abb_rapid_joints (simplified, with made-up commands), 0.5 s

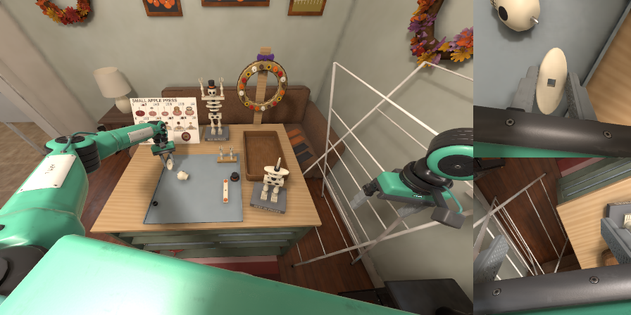R joints -23 123 18 136 107 -64 54, 389 -323 345, 0 0 -100, 0 100 0, 110. L joints 72 46 -98 49 -76 82 -150, 631 495 74, -29 -16 -94, -50 86 1, 33. Torso joints 730. Base. Head 11 47. Camera 134 16 746, 67 13 -73, 19 -98 0
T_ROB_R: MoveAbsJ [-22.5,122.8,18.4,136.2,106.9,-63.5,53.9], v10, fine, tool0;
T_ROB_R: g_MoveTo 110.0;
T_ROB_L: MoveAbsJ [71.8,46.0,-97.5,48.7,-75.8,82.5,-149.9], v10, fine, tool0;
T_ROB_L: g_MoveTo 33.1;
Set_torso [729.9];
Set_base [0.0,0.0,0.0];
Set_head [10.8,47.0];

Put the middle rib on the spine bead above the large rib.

T_ROB_R: MoveAbsJ [-22.6,122.8,18.4,136.2,106.9,-63.5,53.9], v10, fine, tool0;
T_ROB_L: MoveAbsJ [76.5,51.5,-95.7,72.3,-75.7,81.4,-120.4], v300, fine, tool0;
T_ROB_L: g_MoveTo 20.7;
Set_head [10.7,47.0];
